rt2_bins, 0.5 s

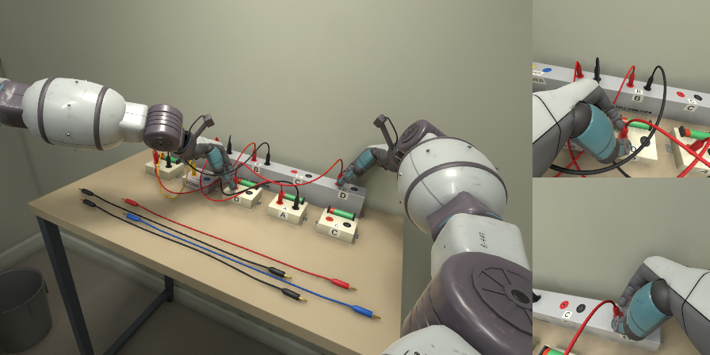R 1049 -259 99, -8 60 -79, 99 0 -10, 9, tips 21 37 153, 23 79 155, 9 55 90. L 922 30 57, 15 -59 -79, -93 -37 9, 8, tips 22 -37 153, 24 -77 154, 9 -54 93. Base. Camera 260 -314 483, 82 30 -48, 40 -91 11

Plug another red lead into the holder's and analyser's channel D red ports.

0 133 94 172 128 128 128 235 128 128 128 128 128 128 128 128 129 114 148 176 128 128 129 232 128 128 128 128 132 127 128 128 128 128 128 128
